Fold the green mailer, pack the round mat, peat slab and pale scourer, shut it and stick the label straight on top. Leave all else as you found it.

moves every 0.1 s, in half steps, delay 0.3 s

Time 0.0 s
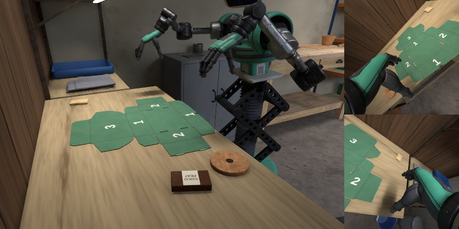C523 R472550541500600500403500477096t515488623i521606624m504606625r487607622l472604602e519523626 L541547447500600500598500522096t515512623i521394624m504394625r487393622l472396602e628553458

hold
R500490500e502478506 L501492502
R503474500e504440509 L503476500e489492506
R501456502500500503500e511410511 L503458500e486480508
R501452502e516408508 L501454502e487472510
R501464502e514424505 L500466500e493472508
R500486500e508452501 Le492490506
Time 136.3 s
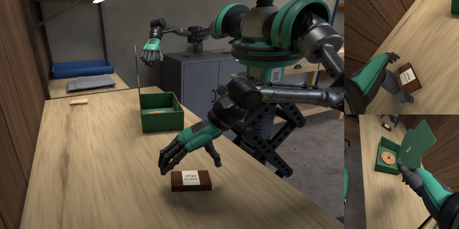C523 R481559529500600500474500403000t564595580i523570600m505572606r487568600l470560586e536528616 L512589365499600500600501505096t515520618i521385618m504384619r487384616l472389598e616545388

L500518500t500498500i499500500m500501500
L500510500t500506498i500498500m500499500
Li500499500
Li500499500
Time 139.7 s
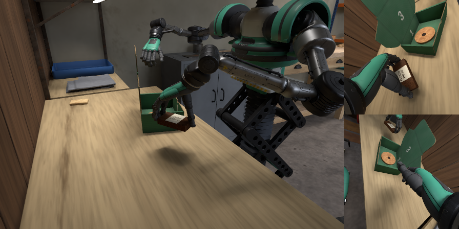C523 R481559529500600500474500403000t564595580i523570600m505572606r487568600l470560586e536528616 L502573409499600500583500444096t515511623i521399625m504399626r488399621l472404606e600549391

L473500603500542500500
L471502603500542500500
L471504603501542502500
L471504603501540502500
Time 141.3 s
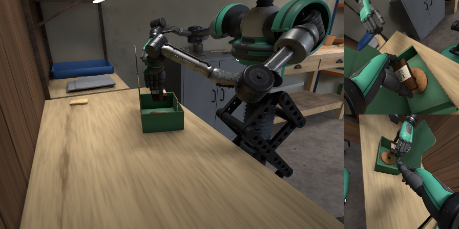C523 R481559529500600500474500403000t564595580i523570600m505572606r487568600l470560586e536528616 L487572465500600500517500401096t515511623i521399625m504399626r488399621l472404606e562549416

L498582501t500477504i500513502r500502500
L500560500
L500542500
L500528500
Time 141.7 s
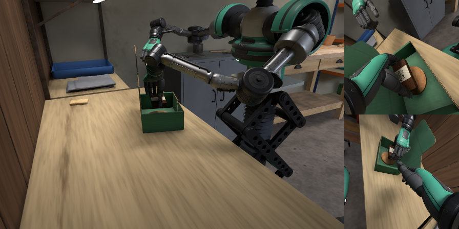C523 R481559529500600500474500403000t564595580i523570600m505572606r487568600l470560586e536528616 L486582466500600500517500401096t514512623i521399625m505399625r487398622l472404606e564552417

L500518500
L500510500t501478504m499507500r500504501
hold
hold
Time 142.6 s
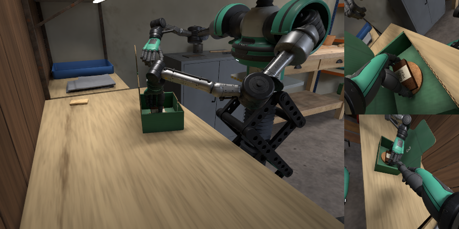C523 R481559529500600500474500403000t564595580i523570600m505572606r487568600l470560586e536528616 L486593466500600500517500401096t515512623i521398625m504398625r487398621l472404606e566555419

Lt500501499i500499500m500498500r500497500
Lt500503498i500498500m500497500r500497500l500497499
Lt500506496i500490496m500491497r500491497l500494497
Lt500504497i499492496m500492497r500493497l500493496
Lt500501499i499496497l500492495
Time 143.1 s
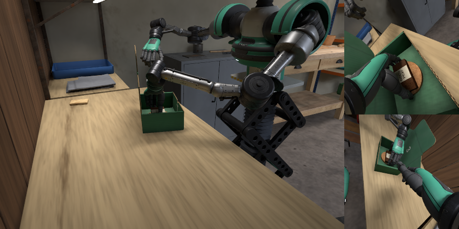C523 R481559529500600500474500403000t564595580i523570600m505572606r487568600l470560586e536528616 L486593466500600500517500401096t515514622i522396624m504396625r488395621l472403606e566556419

Lt500499501m500499499
Li500497498l500495497
L501494502l500497498
L503480500l500497498
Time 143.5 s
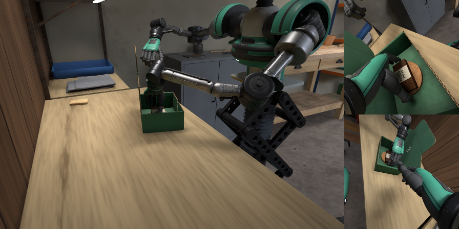C523 R481559529500600500474500403000t564595580i523570600m505572606r487568600l470560586e536528616 L486593466500600500517500401096t515518619i521392623m504388622r488388618l473396602e566556419

L502460499l499497498
L500440497
L500424500
L500426500
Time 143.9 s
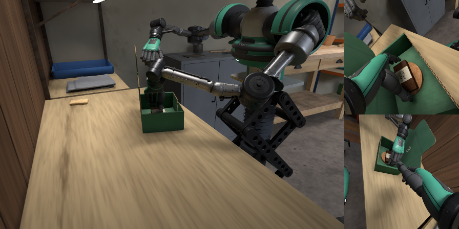C523 R481559529500600500474500403000t564595580i523570600m505572606r487568600l470560586e536528616 L486591466500600500517500401096t515517620i521392623m504388622r488388618l472392600e565555418

L500442500
L500466500
hold
L500496500
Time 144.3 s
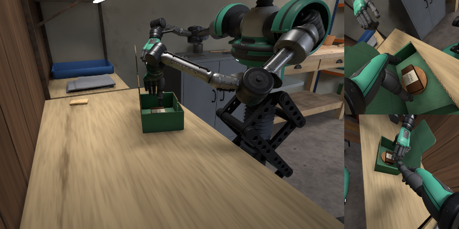C523 R481559529500600500474500403000t564595580i523570600m505572606r487568600l470560586e536528616 L486577466500600500517500401096t515517620i521392623m504388622r488388618l472390599e563551417

hold
hold
L524490466500484500500e532506463
L549482432500470500500
L564476409500462500500
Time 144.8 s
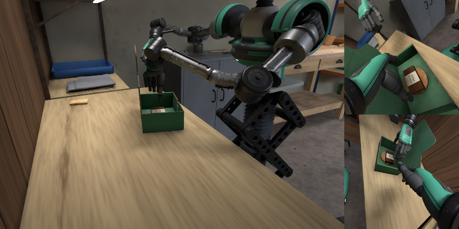C523 R481559529500600500474500403000t564595580i523570600m505572606r487568600l470560586e536528616 L486574466500600500517500401096t515517620i521392623m504388622r488388618l472390599e562550417

L565474410500462500500
L563474411500462500500
L563476414499462498500
L561476415500464497500
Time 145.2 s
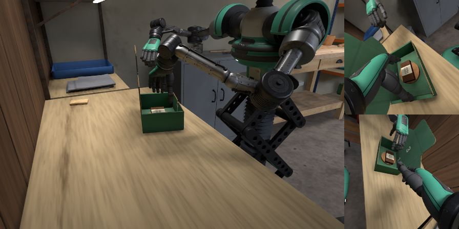C523 R481559529500600500474500403000t564595580i523570600m505572606r487568600l470560586e536528616 L495571453499600500536501407096t515517620i521392623m504388622r488388618l472390599e572552407

L561476415500464497500
L562476413499462498500
L562476413500462500500
L562476413500462500500
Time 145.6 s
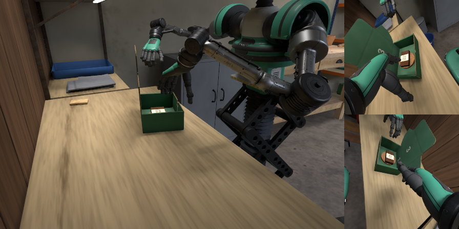C523 R481559529500600500474500403000t564595580i523570600m505572606r487568600l470560586e536528616 L507566436499600500559501419096t515517620i521392623m504388622r488388618l472390599e591551395

L559478419500466497500
L538486448499478498500
L514494479
hold
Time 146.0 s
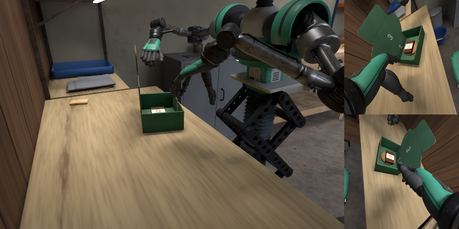C523 R481559529500600500474500403000t564595580i523570600m505572606r487568600l470560586e536528616 L520561418499600500578501438096t515517620i521392623m504388622r488388618l472390599e611545387

hold
hold
B500499501
B501493508
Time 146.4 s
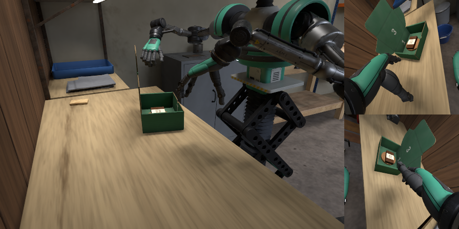C523 R481559529500600500474500403000t564595580i523570600m505572606r487568600l470560586e536528616 L523559414499600500582501443096t515517620i521392623m504388622r488388618l472390599e619540385

B504481520
B507466535
B510453547
B511444556
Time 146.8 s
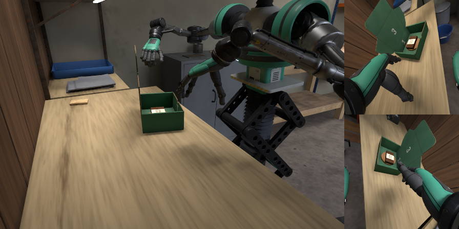C523 R481559529500600500475500403000t564595580i523570600m505572606r487568600l470560586e535528616 L523559413499600500582501443096t515517620i521392623m504388622r488388618l472390599e619540386

B513440560
B512441560
B512447556
B509455547
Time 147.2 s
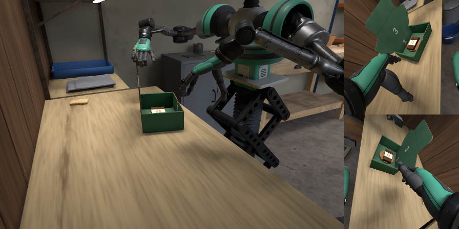C523 R468559529500600500488500401000t564595580i523570600m505572606r487568600l470560586e513528622 L526559421499600500589500455096t515517620i521392623m504388622r488388618l472390599e624540403

B507467535
B503481520
hold
hold
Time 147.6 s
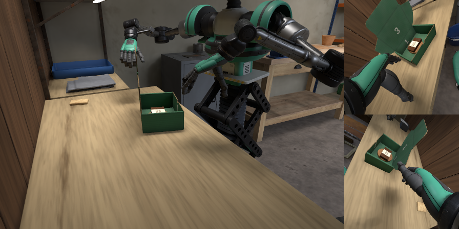C523 R454560527501600500503500400000t564595580i523570600m505572606r487568600l470560586e484528625 L527559428500600499595500469096t515517620i521392623m504388622r488388618l472390599e628540426

hold
hold
hold
hold
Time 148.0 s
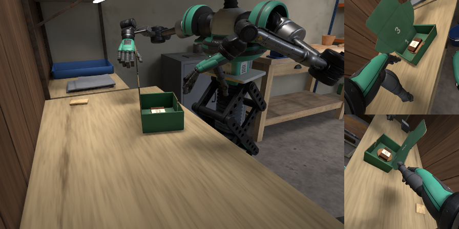C523 R453559525500600500505500400000t564595580i523570600m505572606r487568600l470560586e478528625 L529559428499600500596500471096t515517620i521392623m504388622r488388618l472390599e628540431

hold
hold
hold
hold
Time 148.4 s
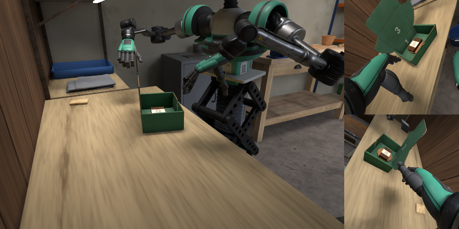C523 R452559526500600500505500400000t564595580i523570600m505572606r487568600l470560586e478528625 L528559429500600500596500471096t515517620i521392623m504388622r488388618l472390599e628540431

R475508497500516500500
R448516492500530500500
R434520490500540500500
R436520489500540500500
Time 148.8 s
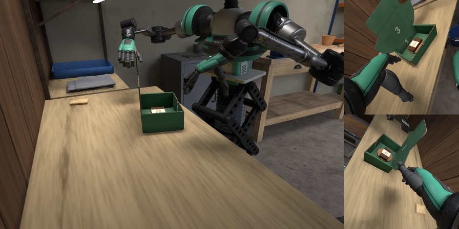C523 R453559525500600500505500400000t564595580i523570600m505572606r487568600l470560586e478528625 L528559429499600500596500471096t515517620i521392623m504388622r488388618l472390599e628540431

R436518489500540500500
R436520489500540500500
R436520489500540500500
R436520489500540500500
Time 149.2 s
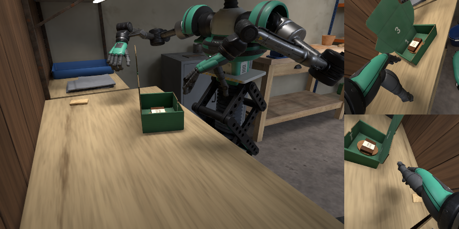C523 R440563523500600500478500402000t564595580i523570600m505572606r487568600l470560586e477532622 L528559429500600500596500471096t515517620i521392623m504388622r488388618l472390599e628540431

R435518487500540500500
R435520487501542502500
R436520489501542502500
R436520489501540502500
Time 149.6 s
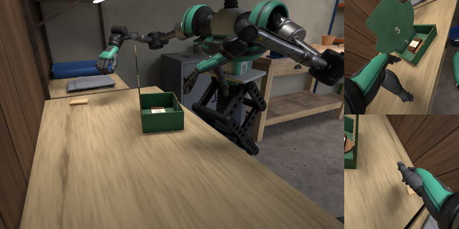C523 R427567521501600500452500412000t564595580i523570600m505572606r487568600l470560586e475536616 L528559429500600500596500471096t515517620i521392623m504388622r488388618l472390599e628540431

R436520489500540500500
R436520489501540502500
R436520489501540502500
R437520487501540502500
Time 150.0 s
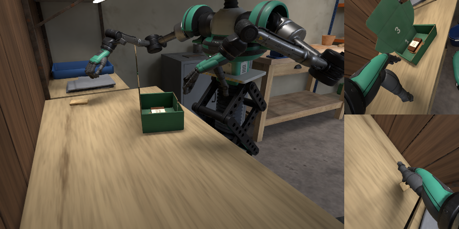C523 R414571518501600500430501429000t564595580i523570600m505572606r487568600l470560586e472540608 L528559429500600500596500471096t515517620i521392623m504388622r488388618l472390599e628540431

R437520487500540500500
R436520489501540502500
R436520489501540502500
R441518489501538502500
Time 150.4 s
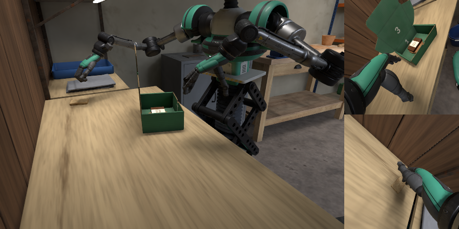C523 R401575516501600500413501451000t564595580i523570600m505572606r487568600l470560586e470543597 L528559429500600500596500471096t515517620i521392623m504388622r488388618l472390599e628540431

R461512492501524502500
R485504497500510503500
hold
hold
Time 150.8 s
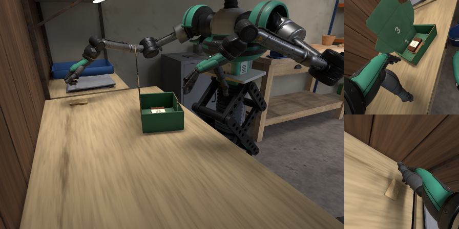C523 R388578514501600500403501476000t564595580i523570600m505572606r487568600l470560586e468543584 L528559429500600500596500471096t515517620i521391623m504388622r488388618l472390599e628540431

R498498501500500500500
R500500500
Rt503498502i500502502m500501500
Rt516477512i499514510m500508504r500503502l500501501
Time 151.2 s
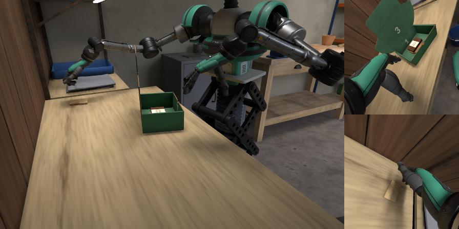C523 R387579514500600500403500477000t564595580i523570600m505572606r487568600l470560586e468543582 L528559429499600500596500471096t515517620i521391623m504388622r488388618l472390599e628540431

Rt514442528i499536513m500526508r500516510l500509509
Rt489411534i498547507m500545505r500540511l501532515
Rt448400519i499543496m499542500r501551504l500551505
Rt441425501m499524496r501540495l500548491
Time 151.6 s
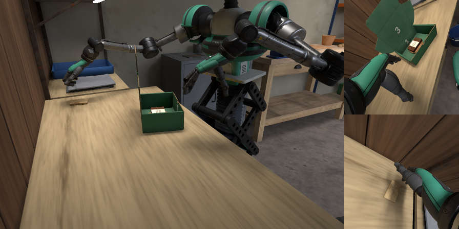C523 R387579514500600500403500477000t575583588i522579608m505578609r487570602l470561587e468543582 L528559429500600500596500471096t515517620i521391623m504388622r488388618l472390599e628540431

Rt456458489m500515495r501521493l500530484
Rt480482490r500511494l500513488
Rt489493493
Rt497498497m500501499l500502497
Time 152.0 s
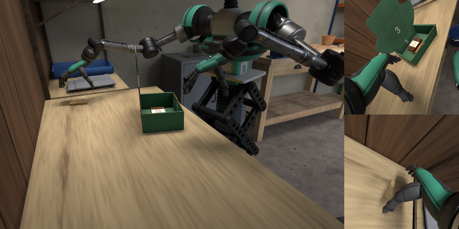C523 R387579514500600500403500477096t531475615i521629608m504623611r488623608l469617592e468543582 L528559429500600500596500471096t515517620i521391623m504388622r488388618l472390599e628540431

hold
Rt498500499
R493520500t499505505i500494505m500494505r500494505l502494506
R482556499t500511509i500488510m500488510r500489510l502489510
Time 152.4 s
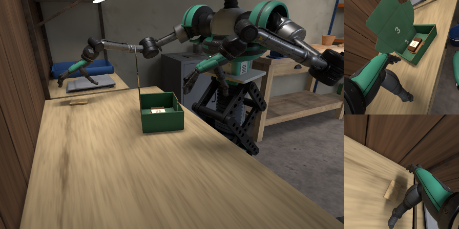C523 R387579514500600500403500477096t516464607i521629607m504630608r488631604l470623586e468543582 L528559429500600500596500471096t515517620i521391623m504388622r488388618l472390599e628540431

R479578499t501511509i500487510m500488510r500488510l501488511
R488570497t501510507i500487509m500488509r500488509l500493506
R497550500i500488507m500488507r500487508l499495503
R501536502t500505502i500494503m500494503r500494504l500497502
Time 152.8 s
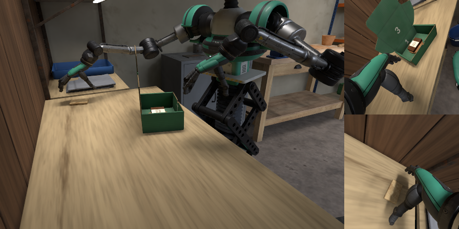C523 R385586514500600500403500477096t515471613i521621615m504622616r488623611l472612596e468543581 L528559429499600500596500471096t515517620i521391623m504388622r488388618l472390599e628540431

R501526502500502500500t500504502i500495503m500495503r500494503
R500518500t500506503i500498501
R500512500t500501501m500498501
Rt500510503i500492503m500495501 Li500498498
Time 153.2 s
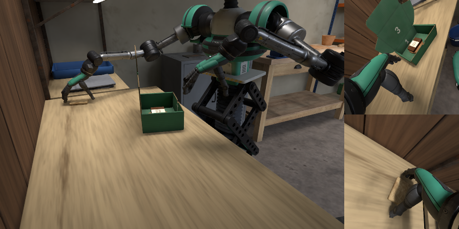C523 R384595514500600500403500477096t515480619i521609622m504610623r488611620l472606601e469546578 L528559429500600500596500471096t515517620i521391623m504388622r488388618l472390599e628540431

Rt500501501i500502499m499500500
Rt500501501
hold
Rt500503501i500499500m500497501r500498501l500498501
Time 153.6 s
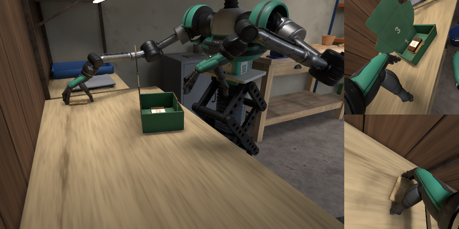C523 R384597514500600500402500478096t515485621i521603625m504608624r488608621l472606601e470547577 L529559429499600500596500471096t515517620i521391623m504388622r488388618l472390599e628540431

Rt500508502i500493500m500491501r500492501l500494504
Rt500512502i500491500m500488501r500488501l500492504
Ri500492499r500488500
Rt500511500i500491499m500488500r500489500l500497502
Rt499500500i500502500m500487501r500490500
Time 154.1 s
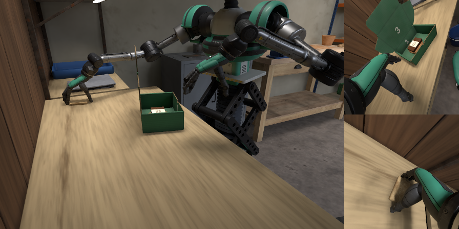C523 R384597514499600500403499478095t515491624i521597626m504605625r488603622l472602604e470547578 L528559429499600500596500471096t515517620i520392623m504388622r488388618l472390599e628540431

Rm500487500r500501500
Rt499508502i500495501m500502501r499500500l501495502
R503504500t500515501i500491500m500502500r500499500l501493503
Rt501518501i500490500m500501500r500499500
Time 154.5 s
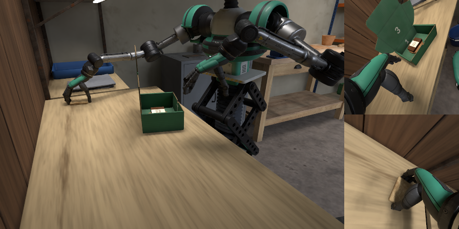C523 R384597514499600500403499478084t516495624i521594625m504594625r488592622l472597606e470547578 L528559429499600500596500471096t515517620i520392623m504388622r488388618l472390599e628540431

Rm500498500r500498500
Rt500514501m500497501
R500502500i500490501
R500496500
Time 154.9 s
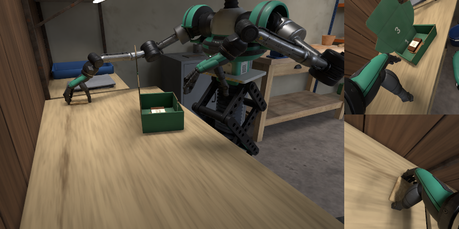C523 R384597514499600500402499478081t516498624i521593625m504594625r487594622l473591609e470547578 L529559429499600500596500471096t515517620i520392623m504388622r488388618l472390599e628540431

R500488500
R500472500
R504458502500498500500
R529456505500484500500
R557462512500470500500e504502575
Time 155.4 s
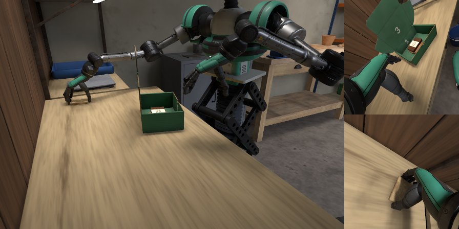C523 R384597514500600500402500478081t516498624i521593625m504594625r487594622l473590609e470547578 L528559429499600500596500471096t515517620i520392623m504388622r488388618l472390599e628540431

R574466514500462500500e508500590
R578466516499460498500
R579468515499458498500
R579466515499458498500
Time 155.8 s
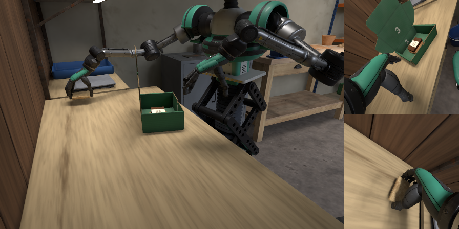C523 R389589514500600500405500468081t516498624i521593625m504594625r487594622l473590609e469546585 L528560428500600500596500471096t515517620i520392623m504388622r488388618l472390599e628540431

R578466513499458498500
R577466514499460498500
R577468514500460500500
R578466516500460500500
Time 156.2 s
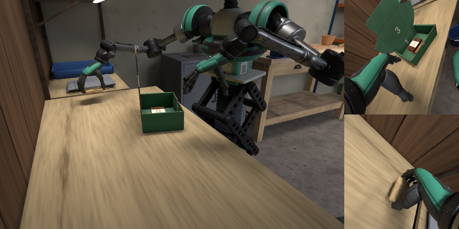C523 R405582517499600500418500443081t516498624i521593625m504594625r487594622l473590609e472545601 L528559429500600500596500471096t515517620i520392623m504388622r488388618l472390599e628540431

R579466515499458498500
R578466513499458498500
R578466513499458498500t498514501r501497500
R578466513500460500500
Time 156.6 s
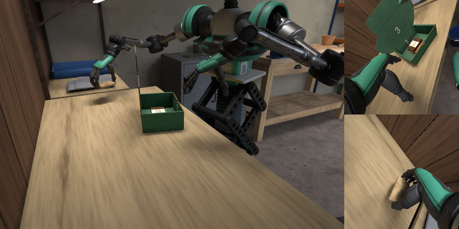C523 R421576520499600500436500423081t516498624i521593625m504594625r487594622l473590609e474540613 L528559429500600500596500471096t515517620i520392623m504388622r488388618l472390599e628540431

R578466513500460500500
R578466513500460500500
R578464513499458498500
R578466513500458497500t501514501
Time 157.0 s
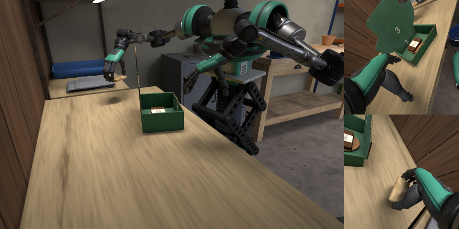C523 R436569523499600500460499408081t515498624i521593625m504594625r488594622l473590609e477533622 L528559429500600500596500471096t515517620i520392623m504388622r488388618l472390599e628540431

R578468513500460497500
R573468512500462500500
R549478508500476500500
R521490504
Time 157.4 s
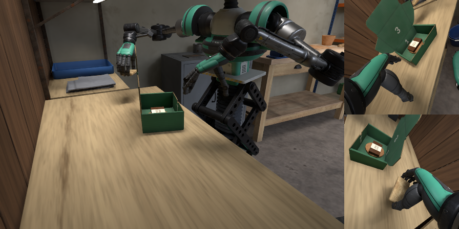C523 R452563526500600500487500401081t514498624i521593625m504594625r488594622l473590609e480525629 L528559429500600500596500471096t515517620i520392623m504388622r488388618l472390599e628540431

R503498500499498498500
hold
hold
R500500500
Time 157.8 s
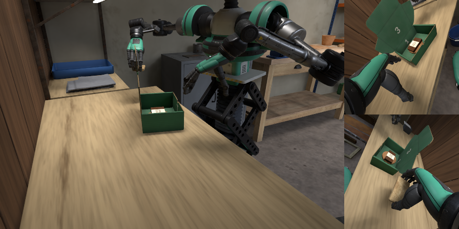C523 R463559527500600500505500400081t515498624i521593625m504594625r488593621l473590609e481519631 L529559429499600500596500471096t515517620i520392623m504388622r488388618l472390599e628540431

hold
hold
R498500501
hold
hold
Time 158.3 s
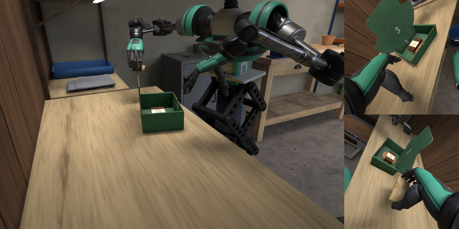C523 R462559527500600500505500400081t515498624i521593625m504594625r488593621l473590609e481519631 L528559429499600500596500471096t515517620i520392623m504388622r488388618l472390599e628540431

hold
B499502497
B497508490
B494517479
B492526467
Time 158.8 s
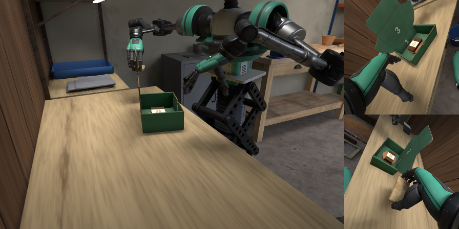C523 R462559528500600500505500400081t515498624i521593625m504594625r488593621l473590609e481518632 L528559429500600500596500471096t515517620i520392623m504388622r488388618l472390599e628540431

B489534456
B487541447
B486546441
B486550436
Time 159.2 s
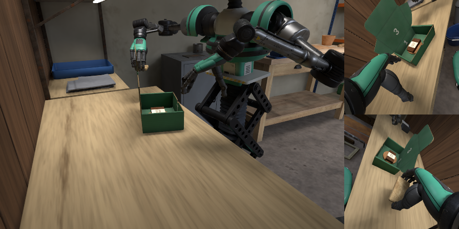C523 R467559531500600500499500400081t515498624i521593625m504594625r488593621l473590609e491518633 L527559428500600499594500465096t515517620i521392623m504388622r488388618l472390599e628540426

B485551435
B485551435
B485548438
B487544443
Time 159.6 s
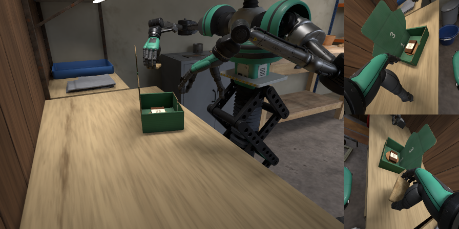C523 R483559537500600500482500402081t515498624i521593625m504594625r488593621l473590609e521518634 L524559426499600500586500450096t515517620i521392623m504388622r488388618l472390599e623540408

Rt501514501i499490500r500497500 B488538451
B490531460
B492523470
B496514482
